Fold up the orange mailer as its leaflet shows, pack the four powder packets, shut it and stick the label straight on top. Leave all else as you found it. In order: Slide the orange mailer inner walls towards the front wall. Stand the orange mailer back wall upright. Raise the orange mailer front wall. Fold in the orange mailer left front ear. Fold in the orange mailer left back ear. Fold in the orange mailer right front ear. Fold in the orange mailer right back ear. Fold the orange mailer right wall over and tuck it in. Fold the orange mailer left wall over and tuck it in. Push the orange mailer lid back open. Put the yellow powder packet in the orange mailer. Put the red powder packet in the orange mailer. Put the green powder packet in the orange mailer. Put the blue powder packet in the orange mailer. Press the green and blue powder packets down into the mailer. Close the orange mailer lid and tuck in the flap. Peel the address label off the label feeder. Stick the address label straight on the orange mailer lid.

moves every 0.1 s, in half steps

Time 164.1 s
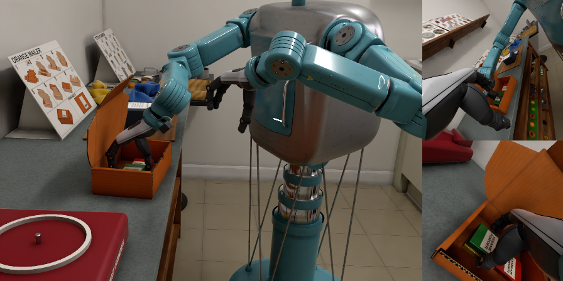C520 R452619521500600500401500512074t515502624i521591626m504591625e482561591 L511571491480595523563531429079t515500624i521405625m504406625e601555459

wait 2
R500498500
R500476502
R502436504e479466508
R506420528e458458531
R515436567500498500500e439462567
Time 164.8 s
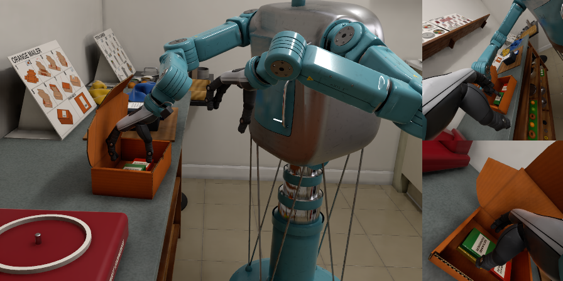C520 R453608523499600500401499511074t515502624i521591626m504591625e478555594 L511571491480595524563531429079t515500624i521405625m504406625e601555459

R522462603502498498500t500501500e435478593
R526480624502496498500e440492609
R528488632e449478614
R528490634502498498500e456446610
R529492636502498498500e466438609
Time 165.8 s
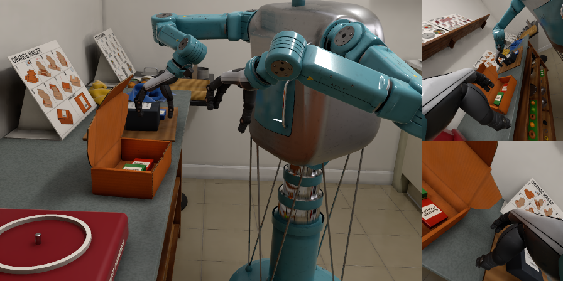C520 R459599589500600499400500506074t515502624i521591626m504591625e462543657 L511571491480595524563531429079t515500624i521405625m504406625e601555459

R418498609502498500500e549480637
R416498609500498500500e560484622
R422498612500498500500
R435498617500498500500
R457496624
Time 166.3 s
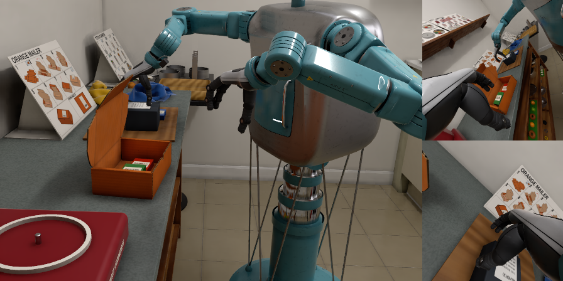C520 R438599619500600500400500503074t515502624i521591626m504591625e478539689 L511571491480595524563531429079t515500624i521405625m504406625e601556459

R488498631500498500500
R516498631500496502500
R540498627
R556500622502498500500
R563502617e648496547
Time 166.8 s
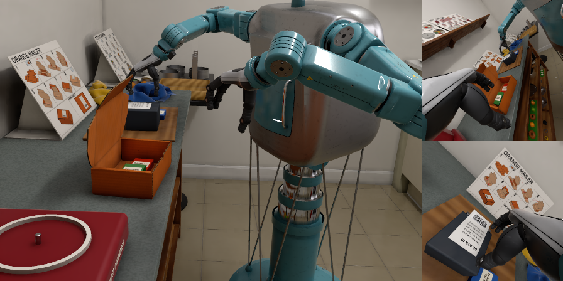C520 R444599653500600500400500501074t515502624i521591626m504591625e511538711 L511571491480595524563531429079t515500624i521405625m504406625e601556459

R558518600500498500500e631496528
R542550571e583496512
R525574540e534504503
R509578517
R502560504
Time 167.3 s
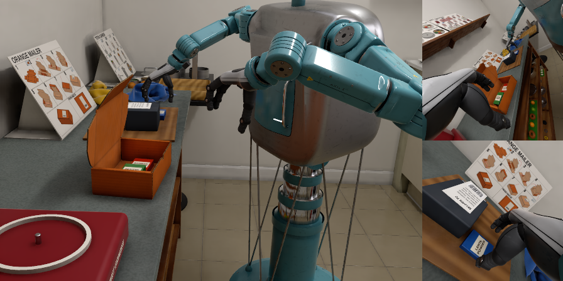C520 R453612669499600500400499500074t515502624i521591626m504591625e530539715 L511571491480595524563531429079t515500624i521405625m504406625e601555459

R500530500
hold
hold
R502514500
R504528498
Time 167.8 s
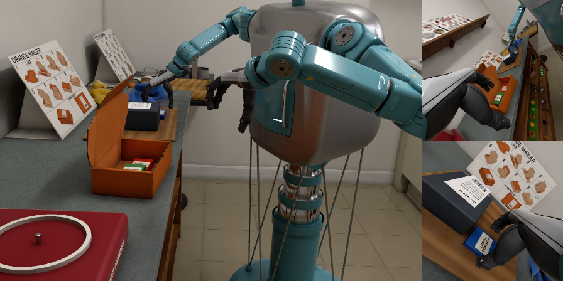C520 R453617669500600500400500500074t515502624i521591626m504591625e528540715 L511571491480595523563531429079t515500624i521405625m504406625e601555459

R504534498
R504532498
R502522498
R500508500
hold
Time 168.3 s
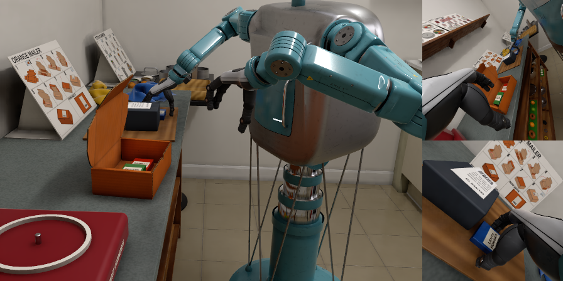C520 R454623668499600500400499500074t515502624i521591626m504591625e525541715 L511571491480595523563531429079t515500624i521405625m504406625e601555459

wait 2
Rt500502500i500498500m500497500
Rt500505500i500496500m500495500
Ri500495500
Rt500505500i500495500m500495500
Rt500504500i500495500m500495500
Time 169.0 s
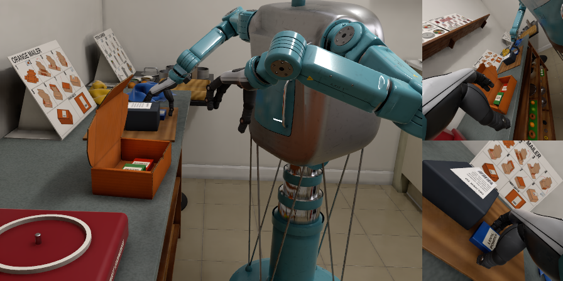C520 R454623669500600500400500500064t515507624i521586625m504587626e525541715 L511571491480595523563531429079t515500624i521405625m504406625e601555459

Rt500504500i500495500m500495500
Rt500504500i500495500m500495500
Rt500504500i500495500m500495500
Rt500504500i500495500m500495500
Rt500504500i500495500m500494500
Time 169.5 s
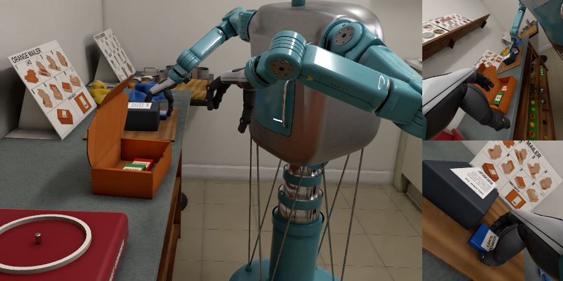C520 R454623669500600500400500500053t515511624i521579626m504580626e525541715 L511571491480595523563531429079t515500624i521405625m504406625e601555459

Rt500503500i500498500m500499500
Rt501511499i500494499m500497499
Rt501519497i499490498m500495498
Rt501521497i499488498m500494498
R500496500t501522497i499487498m500492498
R500476500t501521497i500486498
R502460500
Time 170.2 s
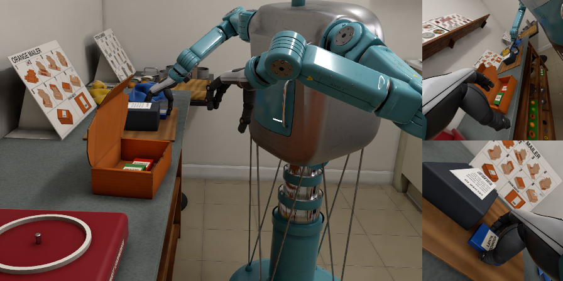C520 R454621669499600500400499500049t515514624i521578625m504578625e526540715 L511571491480595523563531429079t515500624i521405625m504406625e601555459

R502468500
hold
R500498498500498498500
hold
R500500500500500500500
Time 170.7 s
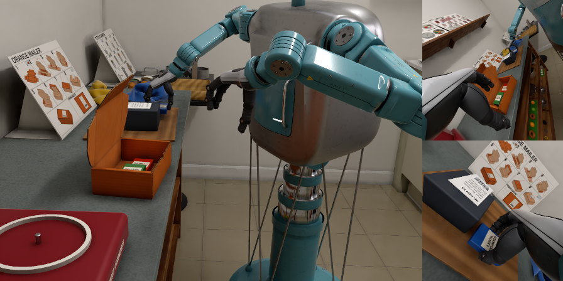C520 R454617668500600500400500499049t515514624i521577625m504578625e527539715 L511571491480595523563531429079t515500624i521405625m504406625e601555459

hold
hold
R498462500e518496503
R498422498e528490502
R495402492e524488502
R488406479e498492500
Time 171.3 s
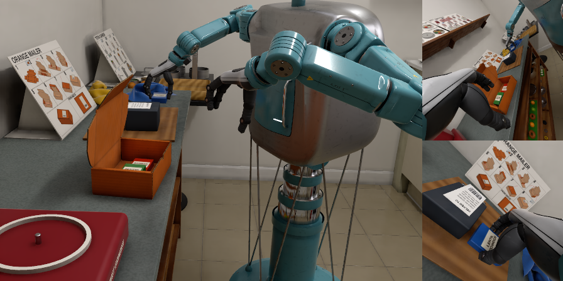C520 R454604668500600500400500500049t515514624i521577625m504578625e532537715 L512571491480595523563531429079t515500624i521405625m504406625e601555459

R466436445e439502495
R443470410500502500500
R431494391
R435502383500504500500
R450506377
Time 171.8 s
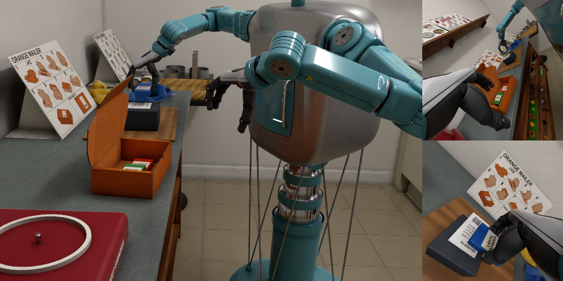C520 R440595645500600500400500501049t515514624i521577625m504578625e503538708 L511571491480595523563531429079t515500624i521405625m504406625e601555459

R466508374500502502500
R494510372500502502500
R520508372500502500500e402504405
R549508380500502500500e416502400
R570506388500502502500e428506397
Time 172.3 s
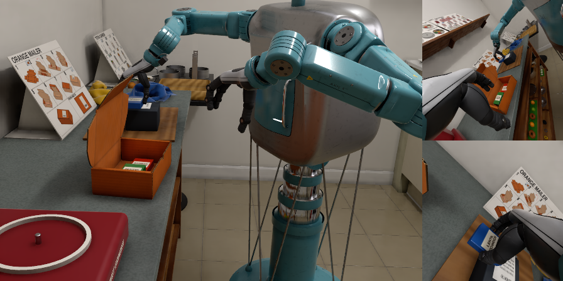C520 R441598612500600500400500504049t515514624i521577625m504578625e474540684 L511571491480595523563531429079t515500624i521405625m504406625e601555459

R582508395e437512389
R584508399500502500500e446518376
R578508400e456518369
R564506399500502498500e468506366
R536508401500504498500e480492375
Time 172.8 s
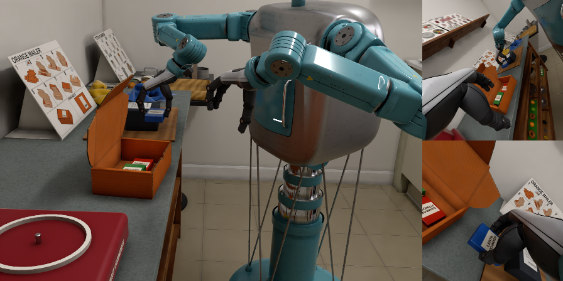C520 R461600585500600500400500506049t515514624i521577625m504578625e461543651 L511571491480595523563531429079t515500624i521405625m504406625e601555459

R511508403e493494390
R495508406498502500500e503502408
R485510409498502500500e508506417
R479510411500504500500
R477508412
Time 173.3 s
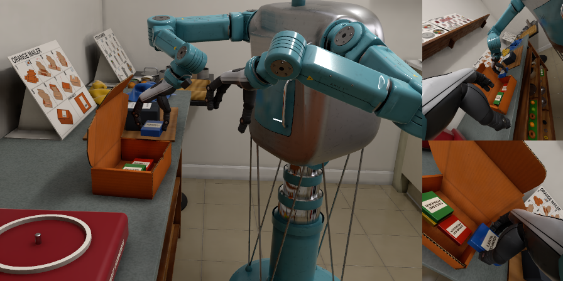C520 R460602560500600501400500509049t515514624i521577625m504578625e461544625 L511571491480595523563531429079t515500624i521405625m504406625e601555459

R477508412498502500500
R480508417498502500500
R486504449
R492500481
hold
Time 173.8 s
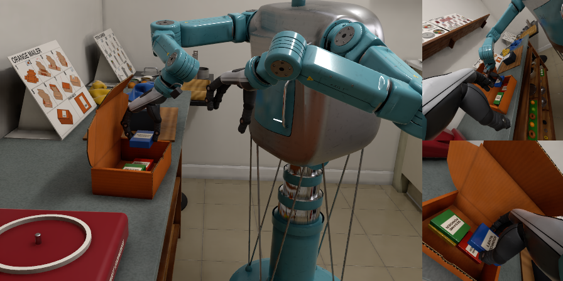C520 R456604544500600501401500511049t515514624i521577625m504578625e466545611 L511571491480595523563531429079t515500624i521405625m504406625e601555459

R498500502
hold
hold
hold
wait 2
R494526502
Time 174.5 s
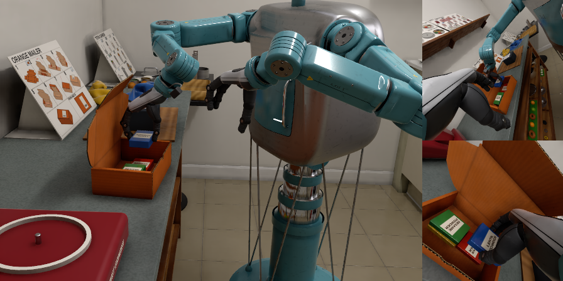C520 R456604544500600500401500511049t515514624i521577625m504578625e465545612 L511571491480595523563531429079t515500624i521405625m504406625e601555459

R490550503e502520500
R494560502e504524498
R498554500
R500544500
R500530500
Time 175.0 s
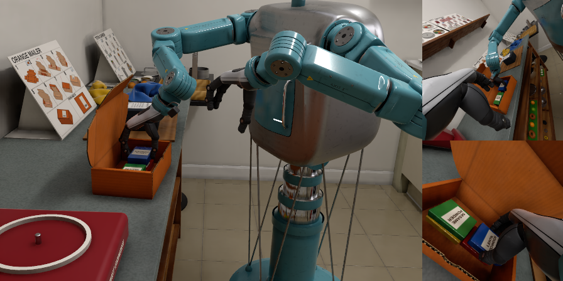C520 R455617544500600500401500511049t515514624i521577625m504578625e466552611 L511571491480595523563531429079t515500624i521405625m504406625e601555459

R500516500
hold
hold
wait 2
Rt500516498i500490499m501494499
Rt500505500i500497500m500498500
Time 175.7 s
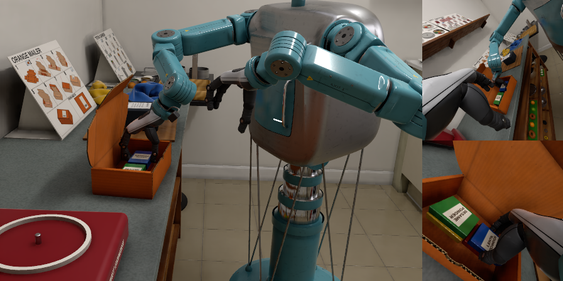C520 R455619544500600500401500511049t515514624i521578625m504578625e467553611 L511571491480595523563531429079t515500624i521405625m504406625e601555459

R500498500t500499500i500501500m500501500
Rt500499500i500501500
Rt500499500i500502500m500502500
Rt500498500i500502500m500502500
Rt500495500i500506500m500506500
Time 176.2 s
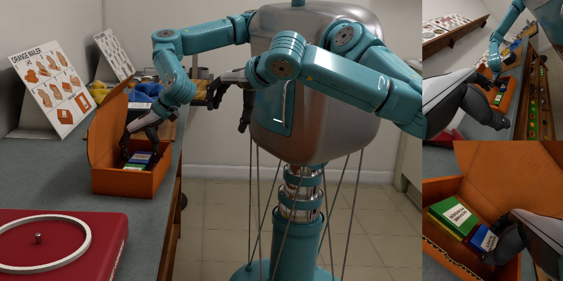C520 R455619544500600500401500511055t515511625i521580626m504581625e467553611 L511571491480595523563531429079t515500624i521405625m504406625e601555459

Rt501490500i500511500m500511500
Rt501492500
hold
Rt500499500
hold
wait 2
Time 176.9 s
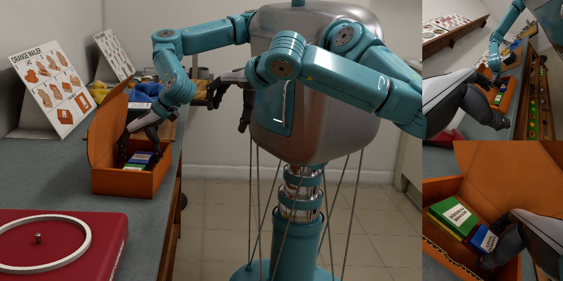C520 R455619544500600500401500511074t515502625i521591626m504591625e467553611 L511571491480595523563531429079t515500624i521405625m504406625e601555459

R500492500
R502460502
R502428506500498500500
R506420522498484502500e479450538
R509428539494468504500e473448568
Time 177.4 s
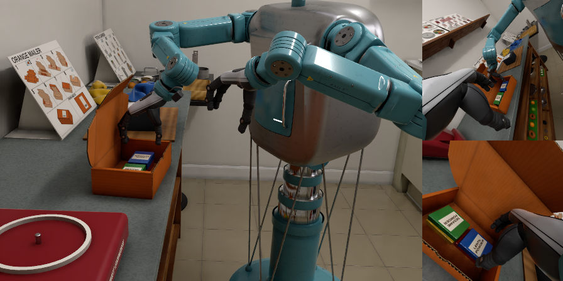C520 R456605547499600499400499503074t515502625i521591626m504591625e464546615 L511571491480595524563531429079t515500624i521405625m504406625e601555459

R510444555494456506500
R511458561492450507500
R511464565492448507500
R513464565492446507500
R513464565493446509500e510474630
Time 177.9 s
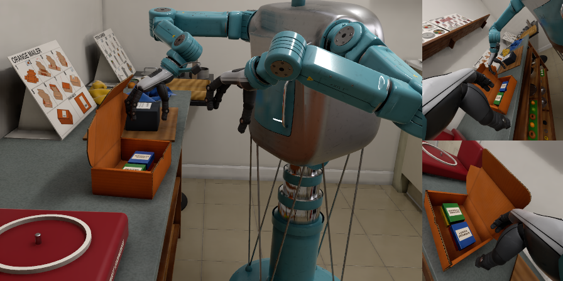C520 R459594563494599490410490457074t515502625i521591626m504591625e460538644 L511571491480595524563531429079t515500624i521405625m504406625e601555459

R513466565493446509500
R513464563494446506500
R511464563494446506500
R511466565492446507500
R511466565492446507500
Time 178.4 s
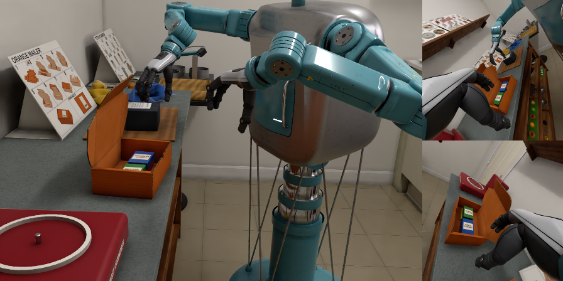C520 R462584580494598481442481421074t515502625i521591626m504591625e471534679 L511571491480595524563531429079t515500624i521405625m504406625e601555459

R511466563492448507500
R509466562494450504500
R508466558494450504500
R506468556492452505500
R506468558492452505500
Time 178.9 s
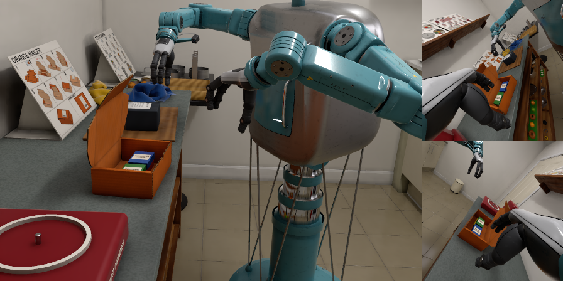C520 R465575596498596472484472405074t515502625i521591626m504591625e489535699 L511571491480595524563531429079t515500624i521405625m504406625e601555459

R509466560492448507500
R508472546494458504500
R504486522
hold
hold
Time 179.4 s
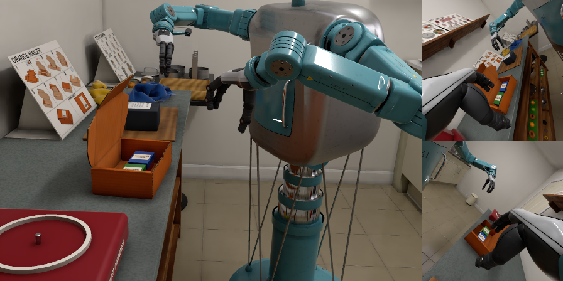C520 R467571603502595469507469405074t515502625i521591626m504591625e495537704 L511571491480595523563531429079t515500624i521405625m504406625e601555459

hold
B501504496
B503512487
B506523475
B510533462
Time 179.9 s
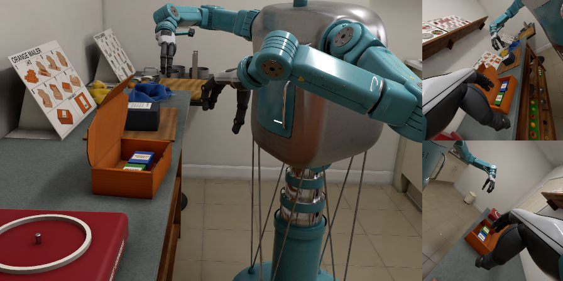C520 R469571603501595469502469405074t515502625i521591626m504591625e500537702 L507571488481595524559531425079t515500624i521405625m504406625e597555453

B514543452
B516551443
R500500498500498500500 B518556437
B520559432
B520561430
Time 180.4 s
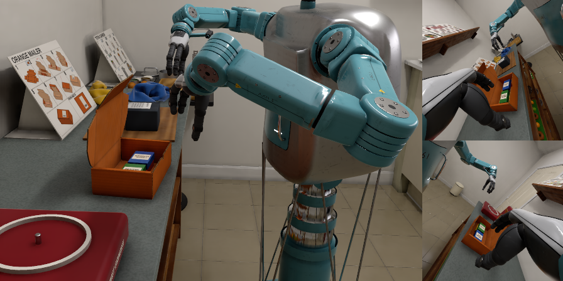C520 R476570598494595470483469407074t515502625i521591626m504591625e528537687 L490571478487595528542531415079t515500624i521405625m504406625e568555423

B520560431
B519557434
B518553439
B515547447
B512538457
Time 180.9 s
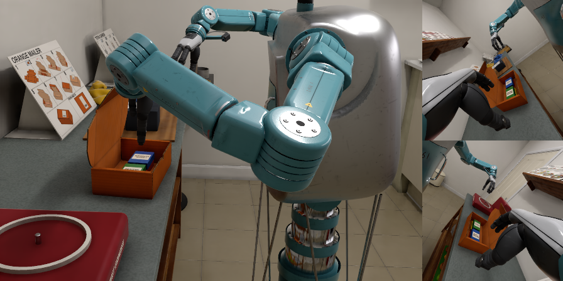C520 R481571590487595472461469413074t515502625i521591626m504591625e554537664 L467571470494595530521531407079t515500624i521405625m504406625e530555399

B508528468
B505518479
hold
hold
hold
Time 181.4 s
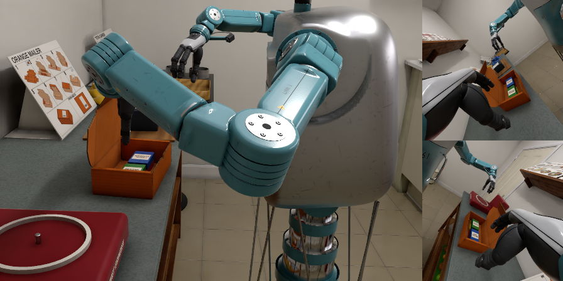C520 R483571588485595473455469416074t515502625i521591626m504591625e561537657 L460571470496595531514531406079t515500624i521405625m504406625e518555394

hold
hold
hold
hold
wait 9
Re500502500
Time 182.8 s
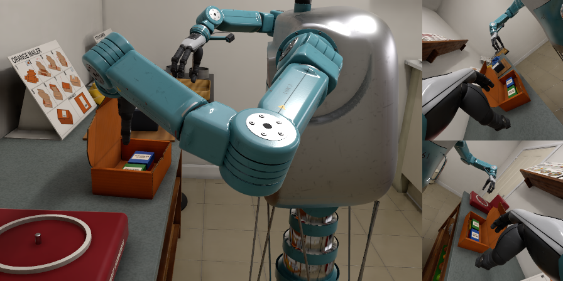C520 R483571588485595473455469416074t515502625i521591626m504591625e561537657 L460571470496595531514531406079t515500624i521405625m504406625e518555394

Re500502500
Re502500498
Re502500498
Re500500498
Re500500498
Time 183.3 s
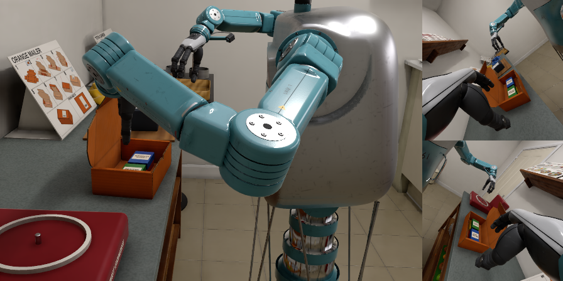C520 R483571588485595473455469416074t515502625i521591626m504591625e561537657 L460571470496595531514531406079t515500624i521405625m504406625e518555394

Re500500500
Re500500498
Re500500500
Re496536498
Re494550498
Re494568496
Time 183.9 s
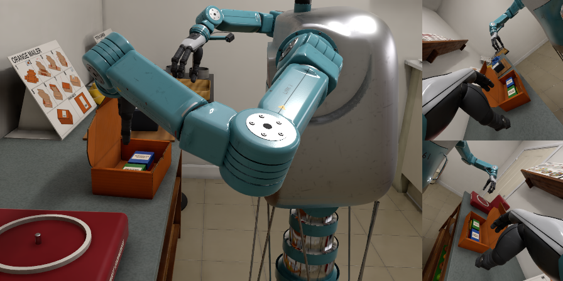C520 R483571588486595474456470415074t515502625i521591626m504591625e560537657 L460571470496595531514531406079t515500624i521405625m504406625e518556394

Re493590492
Re497616488
Re501614486
hold
hold
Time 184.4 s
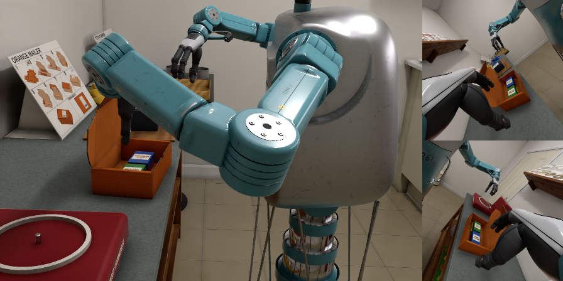C520 R483570586486595473458470414074t515502625i521591626m504591625e556550656 L460571470496595531514531406079t515500624i521405625m504406625e518555394

hold
hold
R474514502496494502500t500501500i500498500m500498500 L501524538494498498500t500502500i500499500m500498500
R448532506492490503500t500507500i500493500m500492500 L502546578488498499500t500504500i500496500m500495500
R437540509490488503500t500511500i500489500m500488500 L502554598486498499500t500504500m500496500
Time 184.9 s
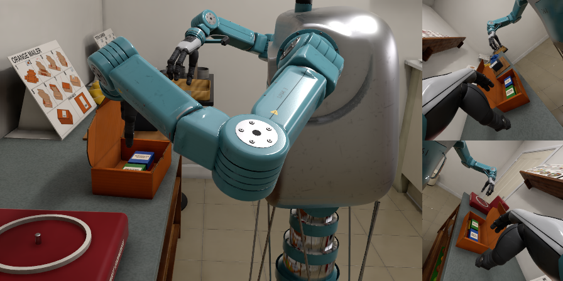C520 R478574589485594469458466416070t515504625i521589626m504589625e553560654 L461576477496596526515527405083t515502624i521404625m504404625e514559397

R438538507490488505500t500511500i500489500m500488500 L503552596488496499500
R440536505490488505500t500510500i500489500m500488500 L505552596488496499500
R438538507490488505500t500510500i500488500m500489500 L505554596488498499500
R437540509488488505500t500509500i500494500m500495500 L503556596488498499500
R438538507488488505500t500508500i500495500m500495500 L503554594488496499500
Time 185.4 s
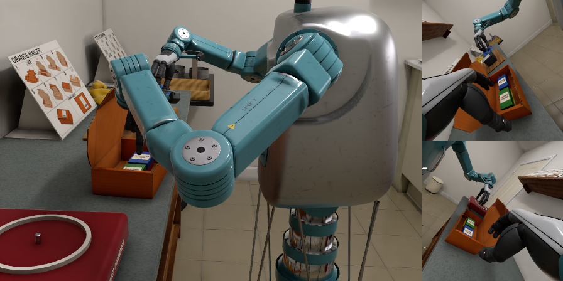C520 R461584590486590458470456415037t515519625i521571626m504572626e538573644 L461591503498599514518515403088t515505624i521401625m504402625e499571414

R440538507490488505500t500503499i500496499m500497499 L501554590488498499500
R438538507492488505500t500501500i500498500m500498500 L494554583488500499500
R438538507490488505500t500503499i500497499m500499499 L481554572490504499500
R440536505490488505500t500509498i500495499m500498499 L472554558492508499500
R443532494490490503500t500501500i500501500m500500501 L468556551494510500500
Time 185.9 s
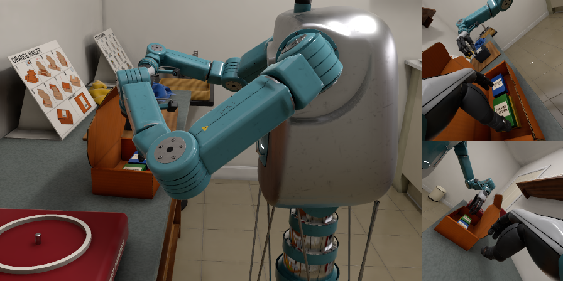C520 R445594591489585448482447417027t515526624i521567625m504569625e521577632 L458605523500600504516504401088t515505624i521401625m504402625e489578434

R450528480492492503500m500501501 L469552545496510500500
R463518467492494503500 L480542528
R477510458494496502500 L491532511
R482504453494498502500 L498528500500500502500
R486502455494498500500 L500522498
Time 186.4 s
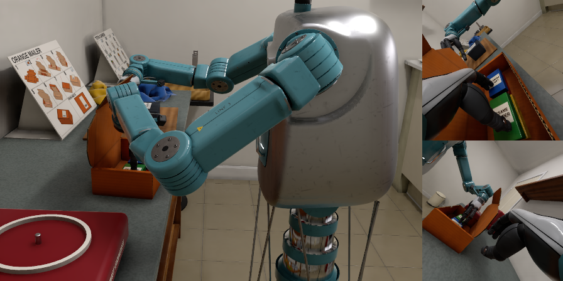C520 R436598582490580441488440421030t515524624i521569625m504570626e510577622 L454616529500600502512502401088t515505624i521401625m504402625e488581442

R506504473494500500500 L500514500
R527504490496504500500
R538506499498506500500
R538506497496508500500 Lt500498501m499498501
R537504491496508500500i500499500e554526526 Lt500497501
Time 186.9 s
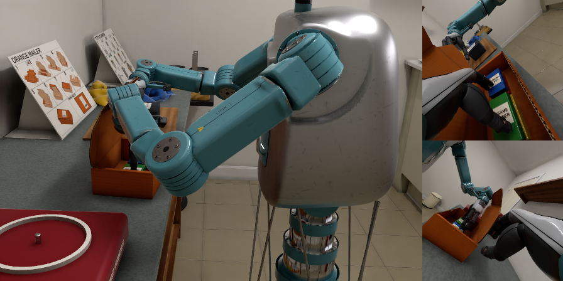C520 R442599578488578439485437423030t515524624i521570625m504570626e518583624 L454616529499600502512502401089t515507624i521401625m504403625e488581442

R537504485496508500500e552522524
R534504479496508500500
R530504474496508500500 Lt500496501m499497501
R526504468496508500500
R519504464494508502500
